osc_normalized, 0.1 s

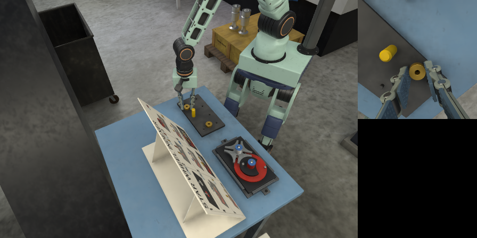R 394 -196 918, 1 0 -100, 55 -84 0, 27. Base. Camera 961 246 1655, -49 -43 -76, -59 80 -7

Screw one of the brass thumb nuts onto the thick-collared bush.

[0.003, 0.008, 0.063, 0.000, 0.000, 0.013, 0.98, 0.000, 0.000, 0.000]
